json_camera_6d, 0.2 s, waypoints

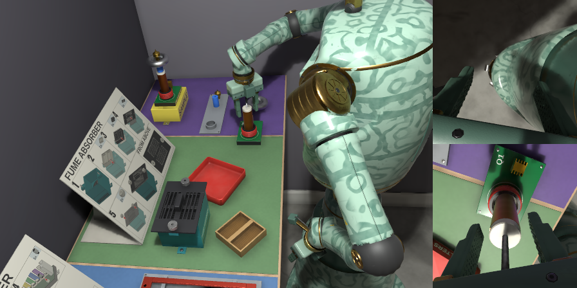R 105 -116 1369, 13 76 64, 91 -35 23, 54. L 265 334 1244, -11 48 87, 85 -41 33, 71. Base. Camera 1750, -13 -76 -64
{"right": {"position": [0.105, -0.116, 1.369], "rotation": [-0.395, -0.548, 0.737, 0.910, -0.346, 0.230], "gripper": 0.054}, "left": {"position": [0.265, 0.334, 1.244], "rotation": [-0.517, -0.774, 0.367, 0.850, -0.411, 0.331], "gripper": 0.071}, "base": [0.000, 0.000, 0.000]}

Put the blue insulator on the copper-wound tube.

{"right": {"position": [0.105, -0.119, 1.366], "rotation": [-0.395, -0.549, 0.737, 0.910, -0.346, 0.230], "gripper": 0.054}, "left": {"position": [0.265, 0.334, 1.244], "rotation": [-0.517, -0.774, 0.367, 0.850, -0.411, 0.331], "gripper": 0.071}, "base": [0.000, 0.000, 0.000]}
